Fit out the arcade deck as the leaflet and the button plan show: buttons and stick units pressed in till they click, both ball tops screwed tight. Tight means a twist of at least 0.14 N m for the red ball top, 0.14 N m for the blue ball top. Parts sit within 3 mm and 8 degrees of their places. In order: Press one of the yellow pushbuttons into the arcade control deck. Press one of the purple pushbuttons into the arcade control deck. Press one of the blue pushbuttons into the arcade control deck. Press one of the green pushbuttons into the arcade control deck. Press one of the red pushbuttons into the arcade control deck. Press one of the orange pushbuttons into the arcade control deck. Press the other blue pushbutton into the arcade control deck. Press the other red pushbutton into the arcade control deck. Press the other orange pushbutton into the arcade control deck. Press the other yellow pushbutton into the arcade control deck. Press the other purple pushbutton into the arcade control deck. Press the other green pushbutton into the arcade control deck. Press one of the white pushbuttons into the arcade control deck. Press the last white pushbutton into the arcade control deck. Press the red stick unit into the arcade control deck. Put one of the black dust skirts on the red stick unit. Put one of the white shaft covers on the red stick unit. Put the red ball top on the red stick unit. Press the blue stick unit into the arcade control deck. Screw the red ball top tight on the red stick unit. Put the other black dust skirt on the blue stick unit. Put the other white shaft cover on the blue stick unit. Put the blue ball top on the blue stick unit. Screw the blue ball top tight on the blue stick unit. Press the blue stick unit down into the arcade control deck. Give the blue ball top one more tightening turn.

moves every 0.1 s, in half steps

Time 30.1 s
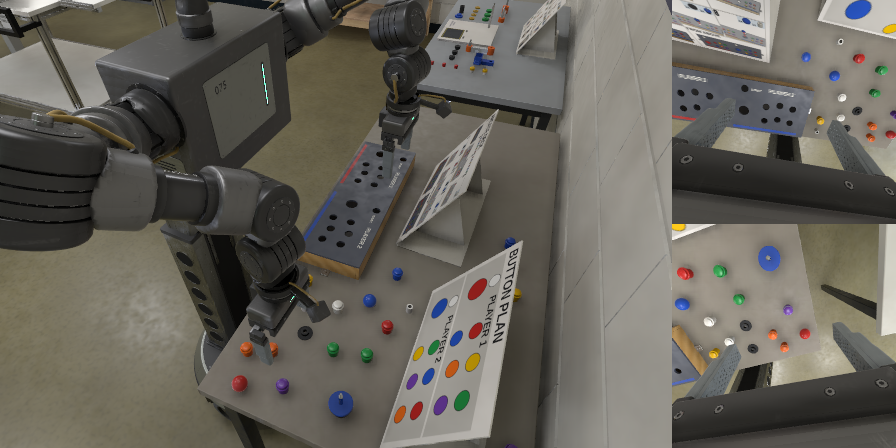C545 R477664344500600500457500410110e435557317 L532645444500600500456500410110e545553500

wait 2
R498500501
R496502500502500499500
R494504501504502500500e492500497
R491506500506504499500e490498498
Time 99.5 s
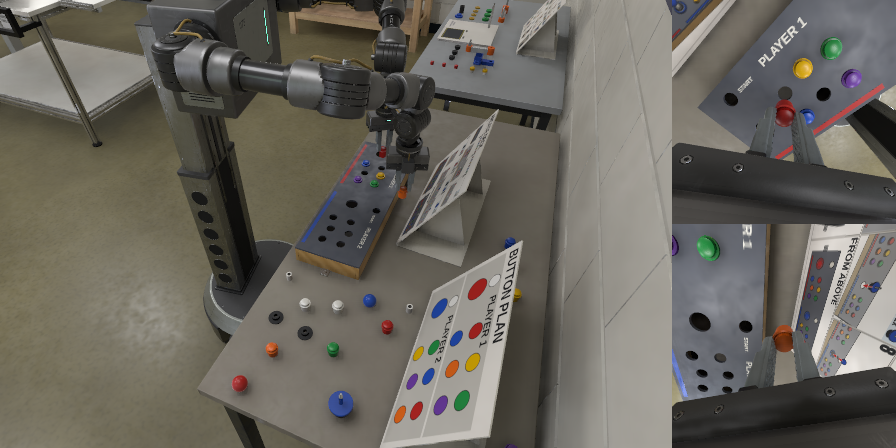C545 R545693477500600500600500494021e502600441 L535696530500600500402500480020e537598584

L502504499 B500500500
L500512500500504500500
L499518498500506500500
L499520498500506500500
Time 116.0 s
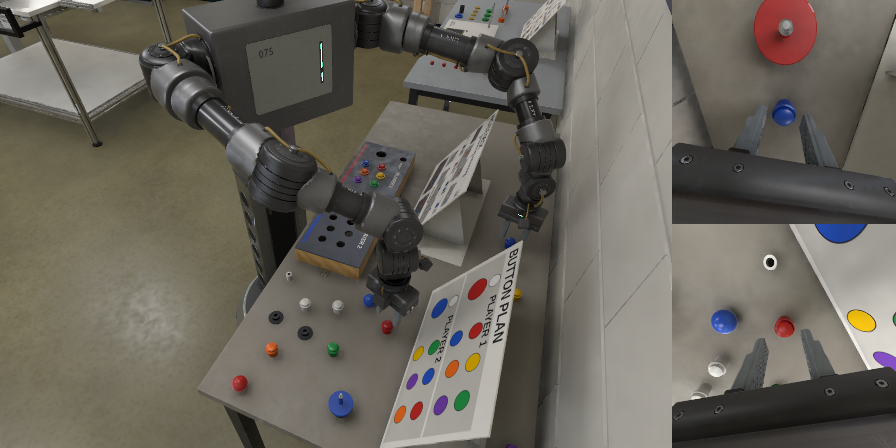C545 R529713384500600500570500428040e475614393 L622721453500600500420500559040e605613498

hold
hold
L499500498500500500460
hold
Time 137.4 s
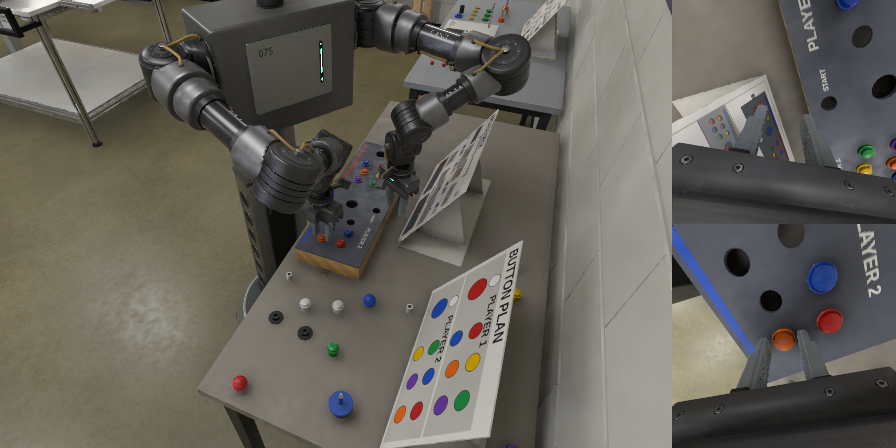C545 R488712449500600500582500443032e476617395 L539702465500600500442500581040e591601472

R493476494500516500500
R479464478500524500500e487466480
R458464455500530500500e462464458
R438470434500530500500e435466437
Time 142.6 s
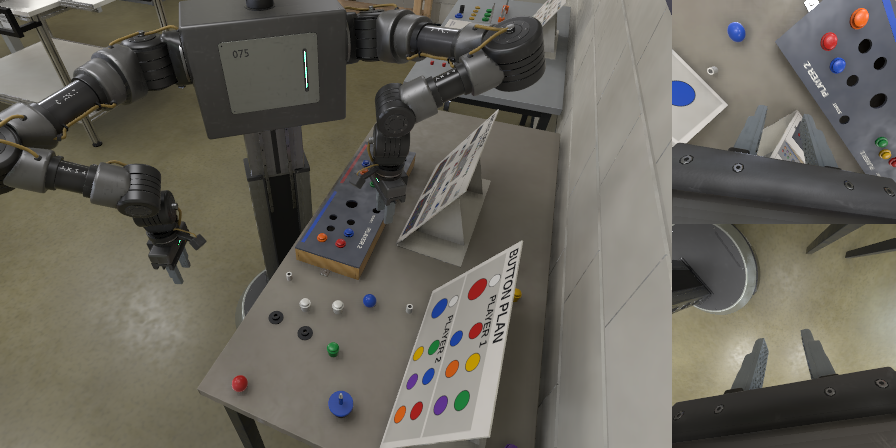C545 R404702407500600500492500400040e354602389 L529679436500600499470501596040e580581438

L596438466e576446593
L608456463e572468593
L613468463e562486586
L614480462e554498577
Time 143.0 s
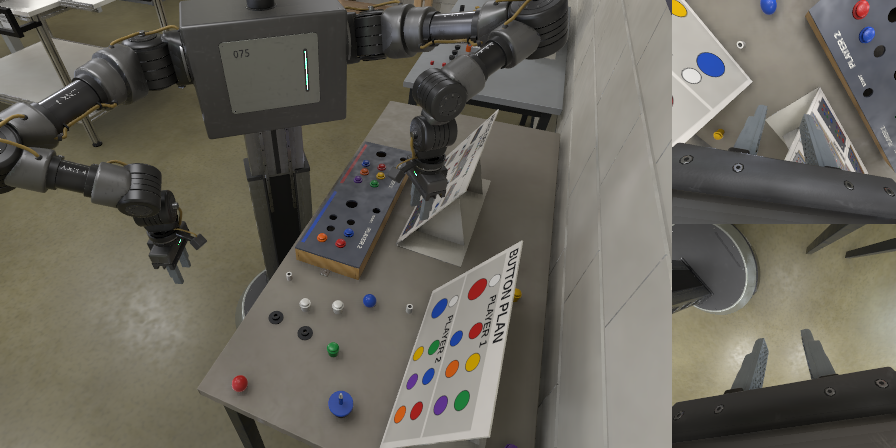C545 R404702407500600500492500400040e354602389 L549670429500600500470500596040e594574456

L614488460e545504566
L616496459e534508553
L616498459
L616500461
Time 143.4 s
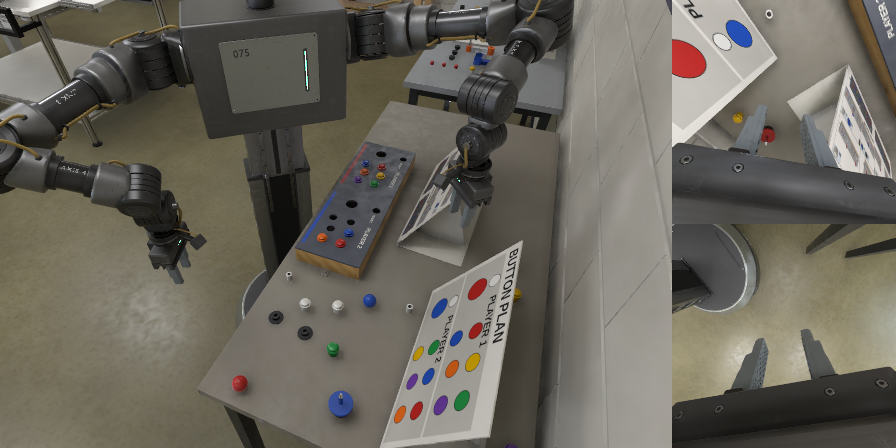C545 R404702407500600500492500400040e354602389 L571669421499600500470500596040e601575467

L616500459
L617500459
L617500459e498502496
L616500459
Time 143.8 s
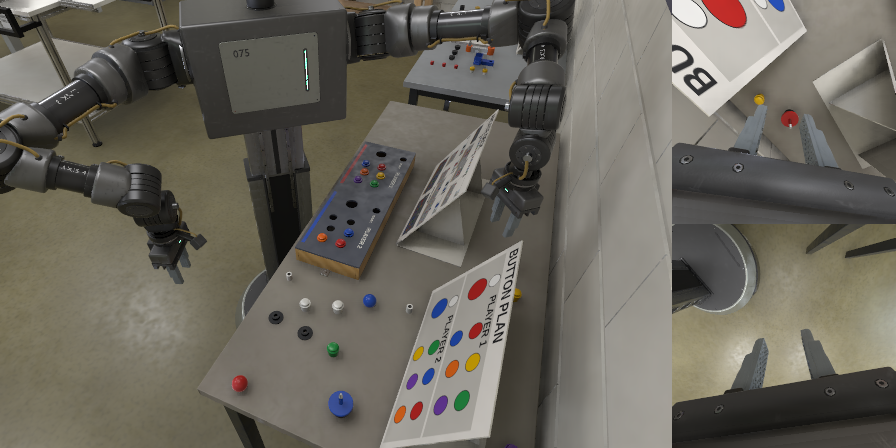C545 R404702407500600500492500400040e354602389 L593669413499600500470500596040e603577470

L611504459
L594524465e493534470
L571550473e494550468
L545584482e499572472
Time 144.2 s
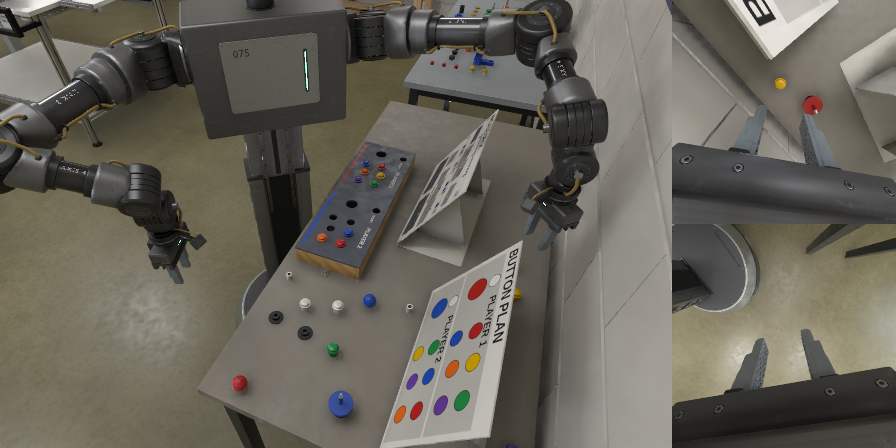C545 R404702407500600500492500400040e354602389 L610675407500600500470500596040e602582465

L524608489e498580475
L511622495e494582476
L505624496e489580476
L501618497500500500500e486578473
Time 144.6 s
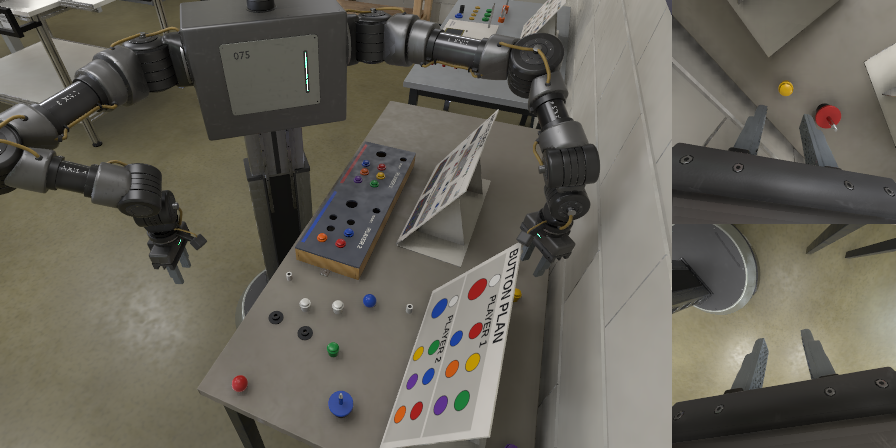C545 R404702407500600500492500400040e354602389 L613697406500600500470500596040e601596460

L497606497e485580481
L497586499e486568484
L497560499e490546491
L500532500e494520496
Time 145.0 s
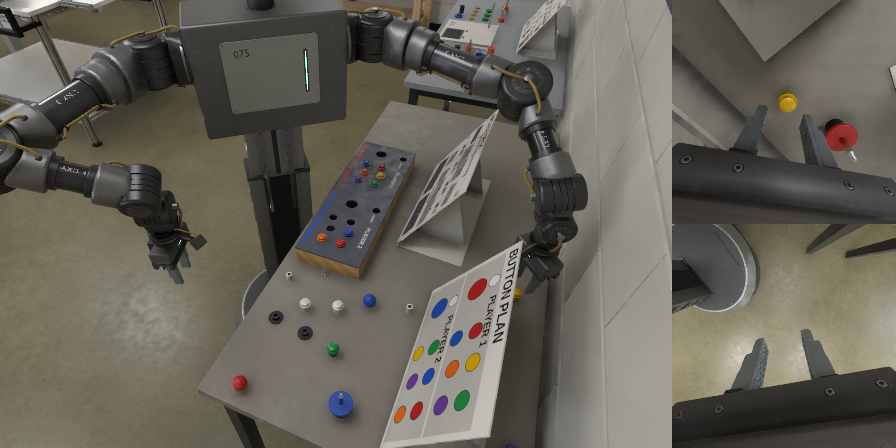C545 R404702407500600500492500400040e354602389 L613712406500600500470499596040e598609456

hold
hold
hold
hold
L497522503
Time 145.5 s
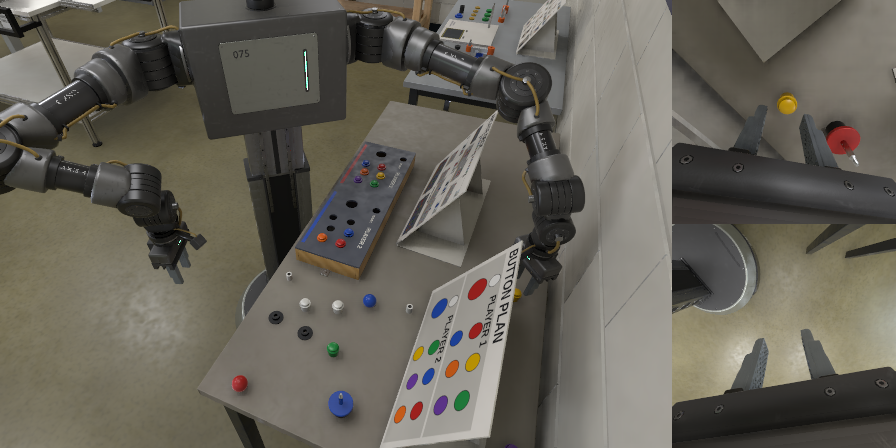C545 R404702407500600500492500400040e354602389 L613713406500600500470500596040e598610456

L497540508
L497548508
L499534503
L500522500
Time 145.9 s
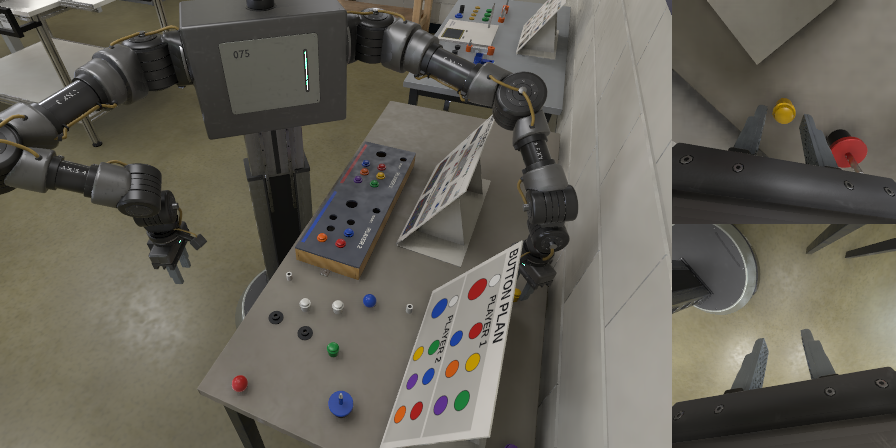C545 R404702407500600500492500400040e354602389 L613720407500600500470500596040e597615456

L500510500
hold
hold
L500500500500500500460
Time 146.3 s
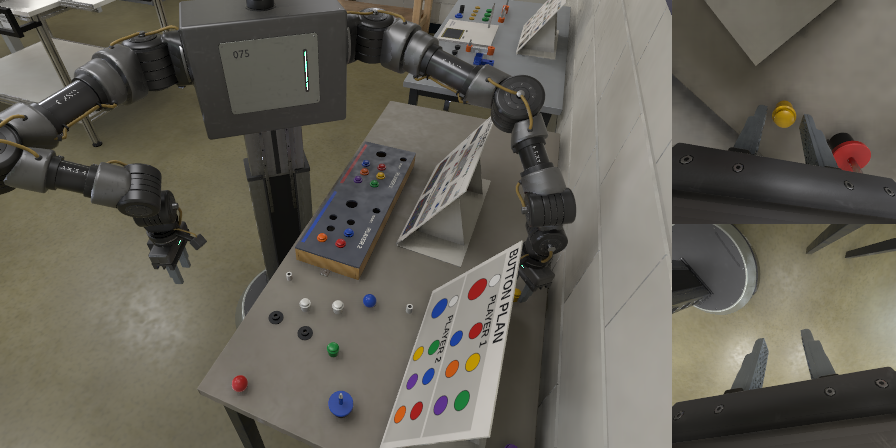C545 R404702407500600500492500400040e354602389 L613722407500600500470500596040e596616455

hold
hold
hold
hold
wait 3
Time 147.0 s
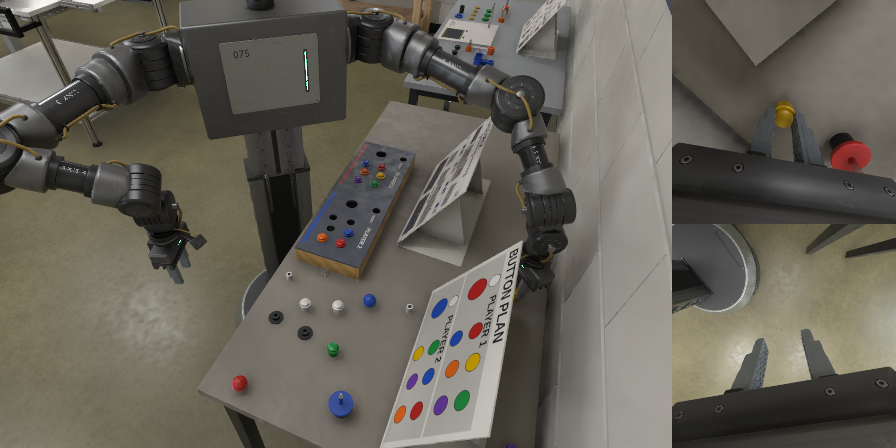C545 R404702407500600500492500400040e354602389 L613722407500600500470500596020e596616455

L498478501
L498452501
L500416500
L499394503
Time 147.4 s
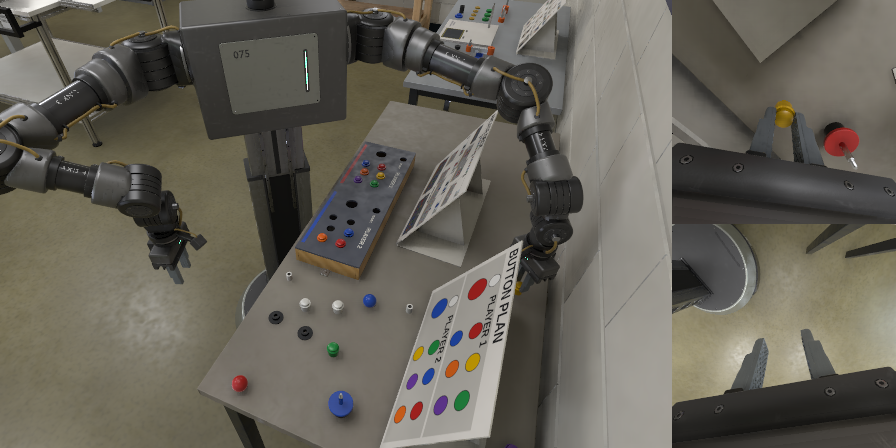C545 R404702407500600500492500400040e354602389 L613711407500600500470500596020e599610457

L498376501
L496370502e517416523
L495370502
L492370501
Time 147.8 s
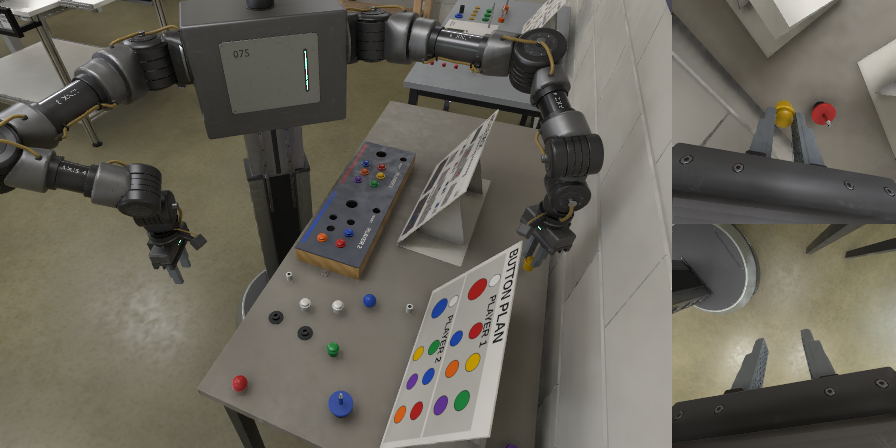C545 R404702407500600500492500400040e354602389 L612687408500600499470501596020e603595463

L488372503
L482374504e498424514
L464392507e495424518
L442418513e492428517
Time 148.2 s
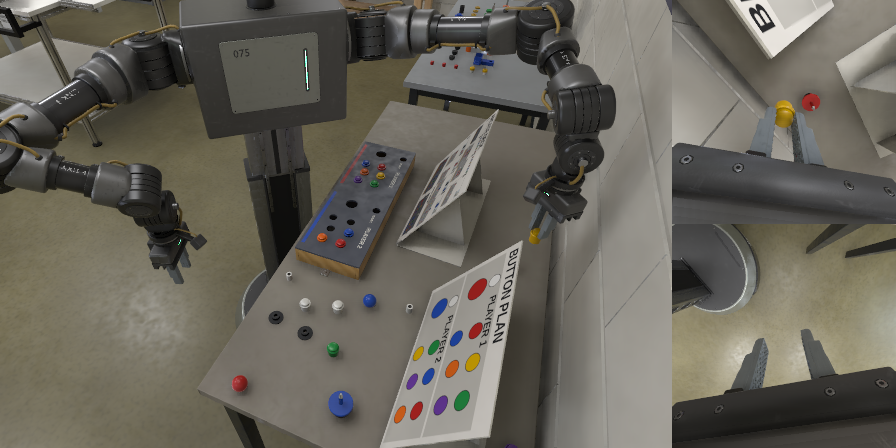C545 R404702407500600500492500400040e354602389 L607665408500600499470500596020e603581467

L413462517e495456513
L391496520e498480505
L377522524e498500496
L375526525500500500500
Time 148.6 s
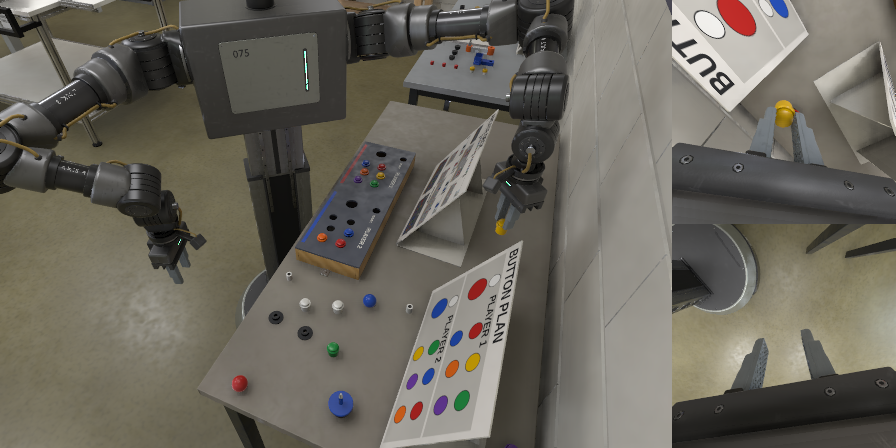C545 R404702407500600500492500400040e354602389 L587664412501600500470500596020e602575468

L375528523
L375528523
L372528522
L373530524e465508441
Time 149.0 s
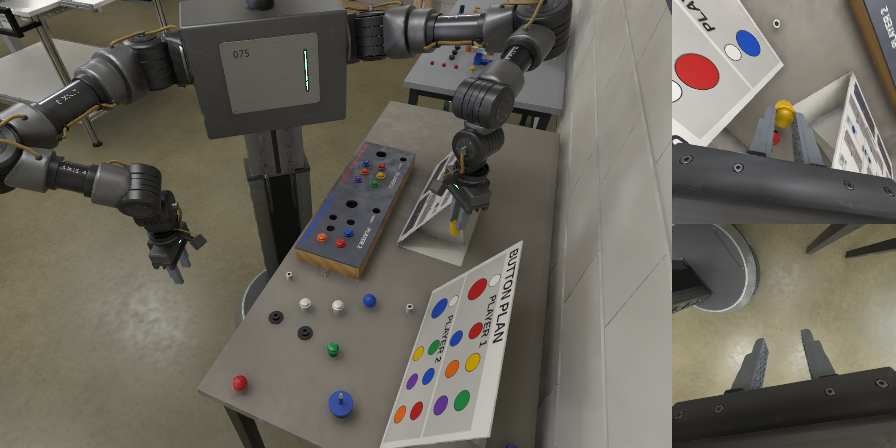C545 R404702407500600500492500400040e354602389 L563669417501600500470501595020e599578462

L375528523e457506434
L375528523e448508427
L375528523e439512422
L375530525
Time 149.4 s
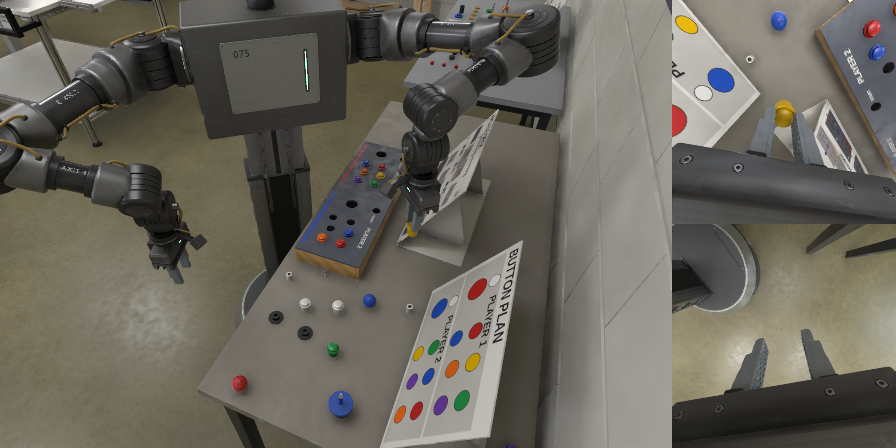C545 R404702407500600500492500400040e354602389 L539675421501600500470500595020e590579448

L375530523
L376532522
L377534524
L379536523
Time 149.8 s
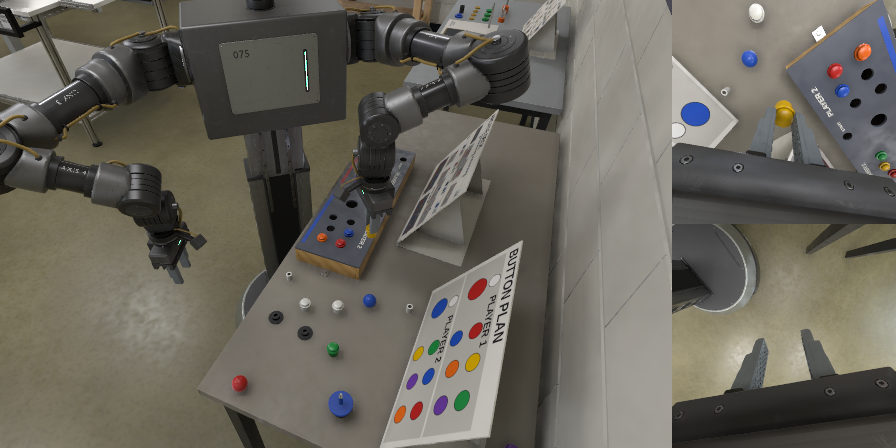C545 R404702407500600500492500400040e354602389 L516681426500600500470500595020e572584432

L383538522e380534431
L389538521e380536442
L403540519e395538455
L421538515e418540469
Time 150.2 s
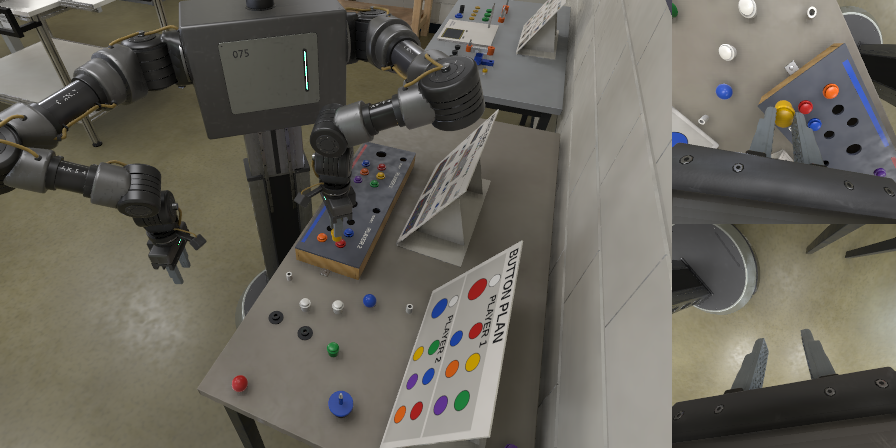C545 R404702407500600500492500400040e354602389 L496689430501600500470500595020e550591420

L450536511e444532481
L470530507e465528489
L488518503
hold
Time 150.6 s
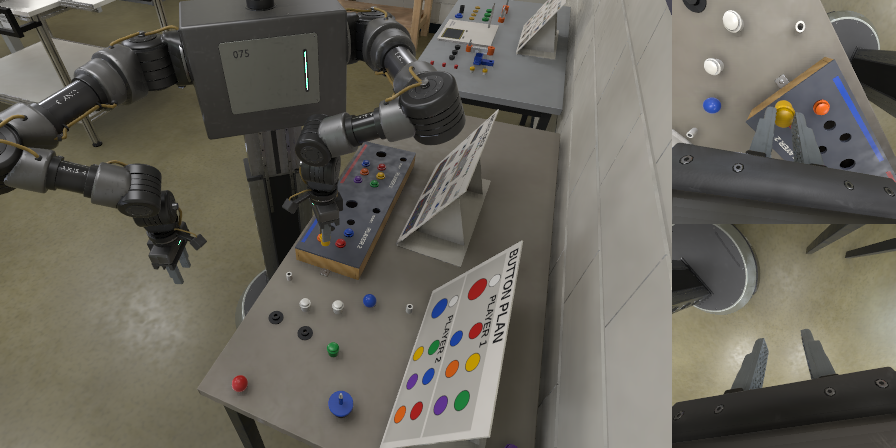C545 R404702407500600500492500400040e354602389 L490694431500600500470500595020e542596418

hold
hold
B497500497
B488500487
B475501473
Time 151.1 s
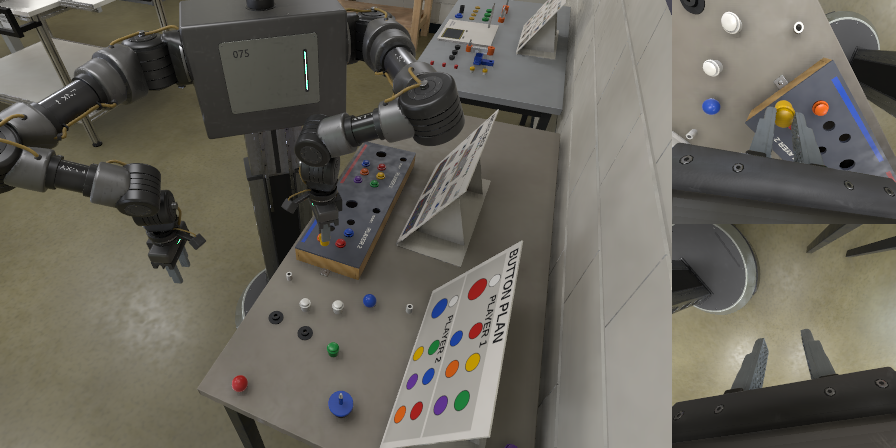C545 R402702408500600500491500400040e352602392 L489694432500600501471499596020e540596418

B461501458
R492496512 L491496510 B450502447
L493496510 B442503438
R497498508 B437504431
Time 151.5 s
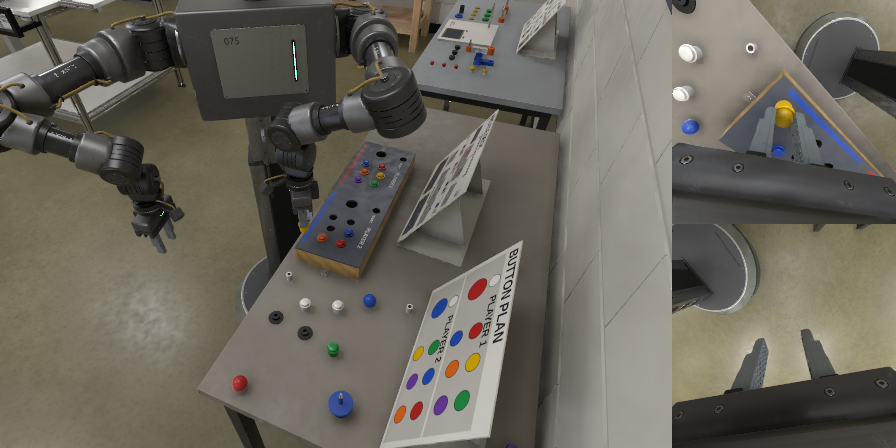C545 R384702436500600500477500403040e332602427 L473694447500600500486500599020e522597425

B434504431
B435504432
B440504437
B447503445
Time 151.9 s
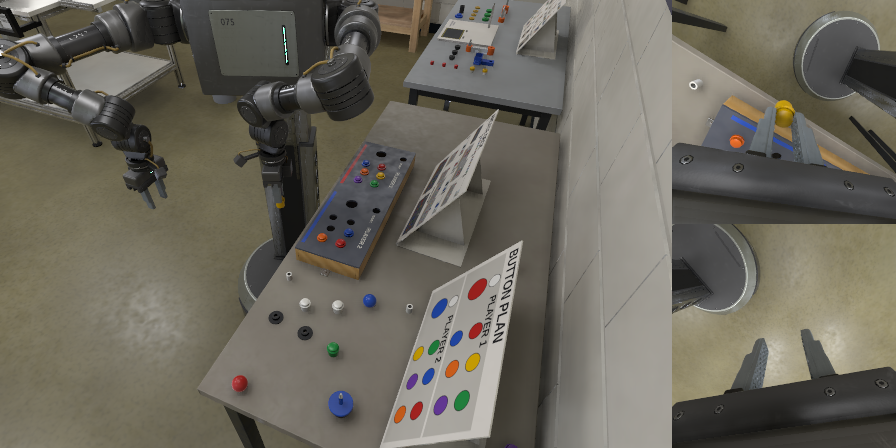C545 R366702478500600500458500409040e313602478 L455693470500600500505500600020e500596439

B456502456
B469501468
R503500492 B483501482
L503504492 B497500494
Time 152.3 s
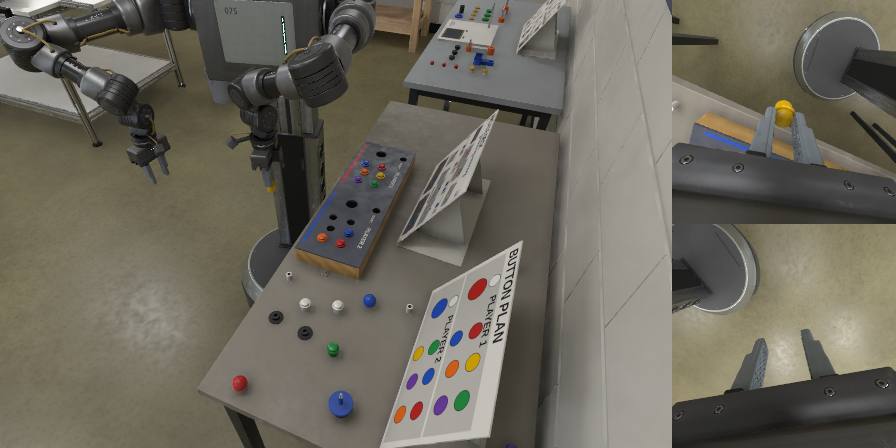C545 R361702501500600499449500414040e308602506 L449693485500600499515501599020e489596449

R502502490 B510500500
B521500500
R499502494 B532500499
B542500498
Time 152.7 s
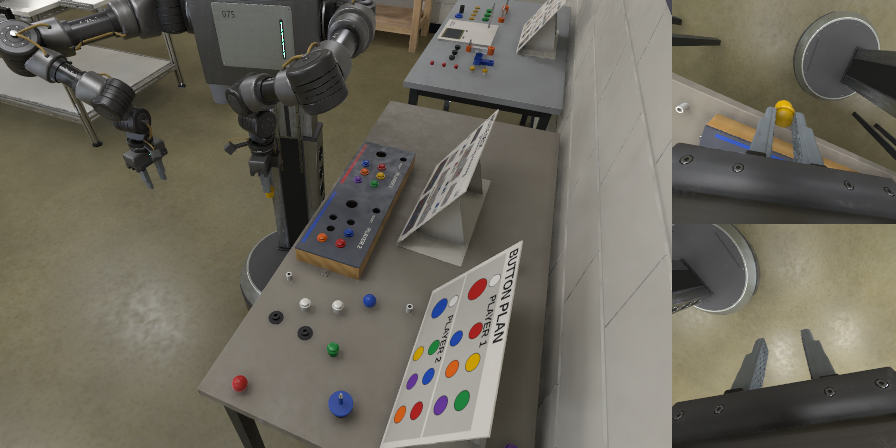C545 R360702493500600500449500414040e307602498 L448693477500600500515500599020e489597441

L498500496 B550500498
B557500498
B563500498
B568500499
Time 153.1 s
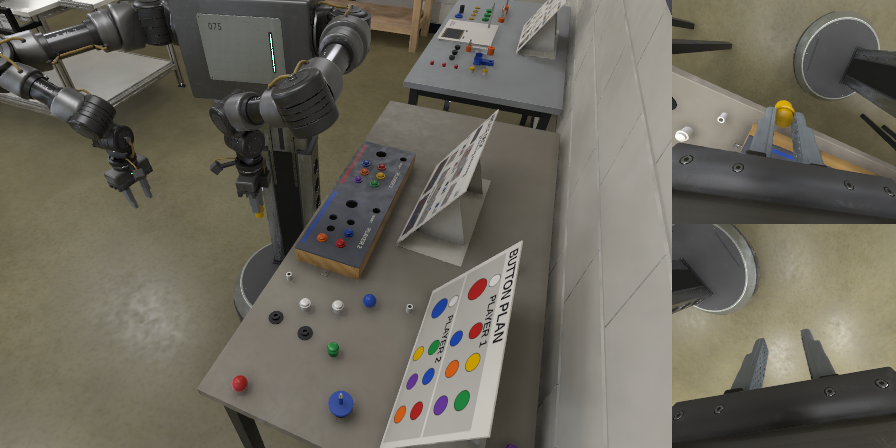C545 R355702470500600500449500414040e303602476 L443693454500600500515500599020e484596419

B571500499
B571500499
B569500499
B567500499
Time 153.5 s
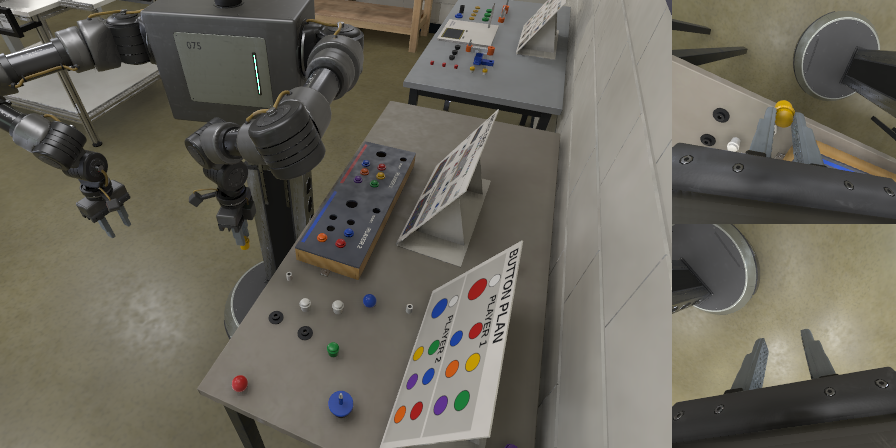C545 R350702441500600500449500414040e297602448 L438694425500600500516500599020e478596390

B562500499
B555500499
B547500500
B538500500
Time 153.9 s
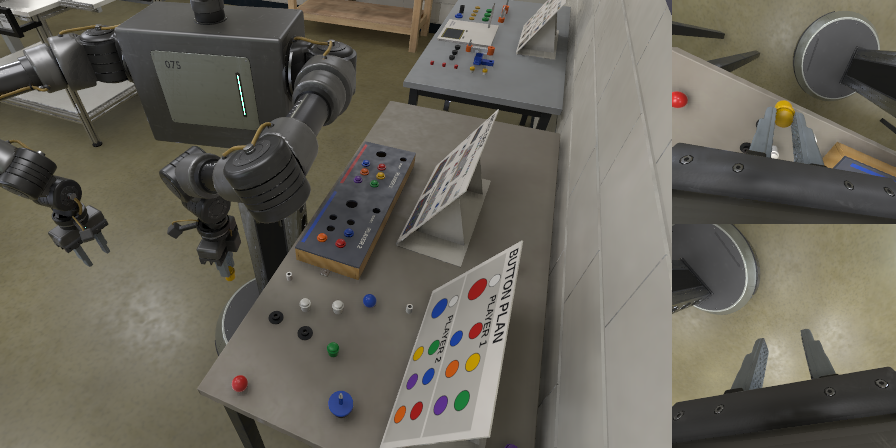C545 R345702418500600500449500414040e293602425 L433694401500600500516500599020e474596367

B527500500
B516500500
hold
B501500505
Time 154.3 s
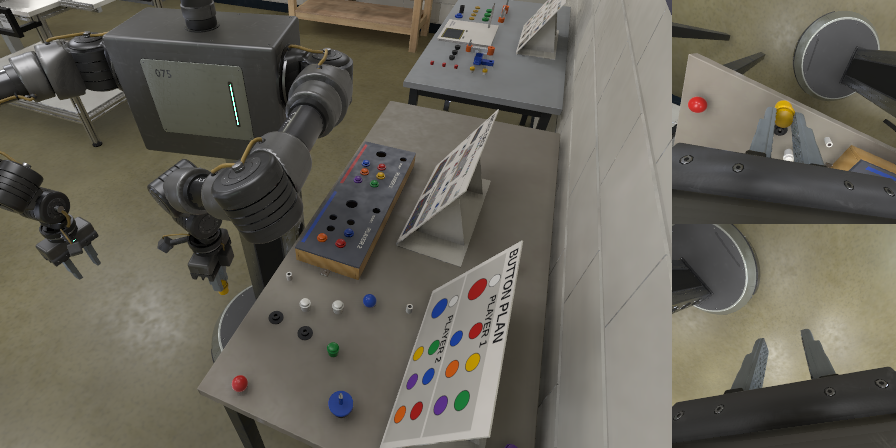C545 R344702410500600500449500414040e291602417 L432694393500600500516500599020e472596359

B501500511
B502500519
B503500525
R502500495 B505500532
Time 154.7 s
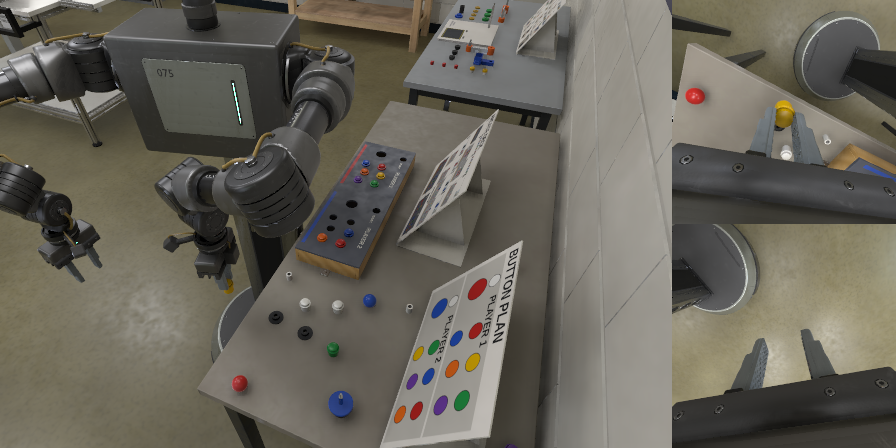C545 R347702406500600500453500412040e294602410 L435693394500600500511500599020e477596360

R504500498 L504500498 B506500538
B506500544
B506500549
B508501555
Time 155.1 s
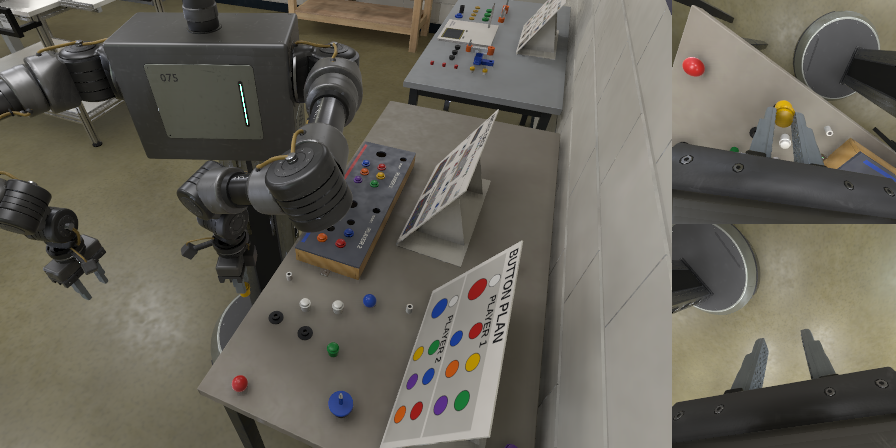C545 R356702394500600500464500407040e304602391 L446693392500600500499500600020e492596364

B509501561
R503500497 B509501564
B509501569
B510501574
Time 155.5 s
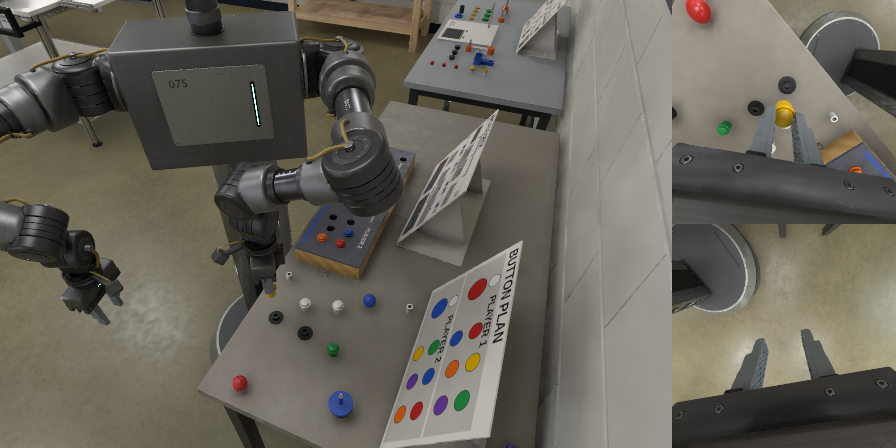C545 R374702377500600500481500402040e322602365 L462694392500600500481500598020e512596373

L502500504 B511501578
B512501580
B512501582
B512501585
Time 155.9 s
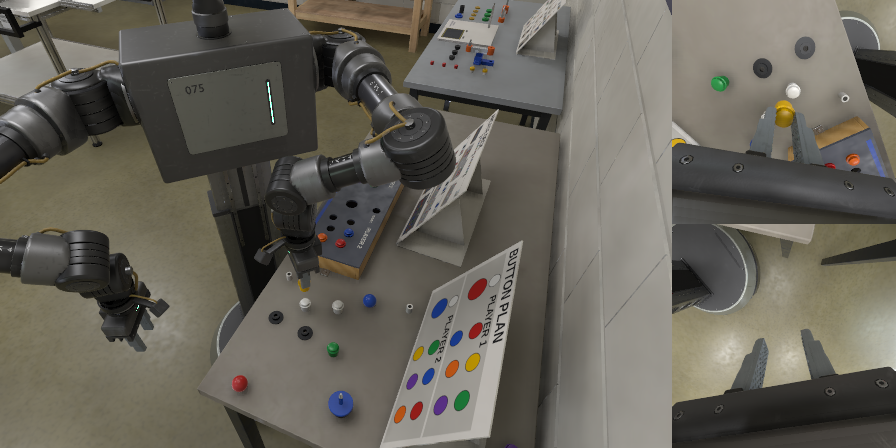C545 R399702361500600500504500400040e351602338 L481694396500600500459500591020e535597389

B512501587
B512501588
B512501589
B512501588
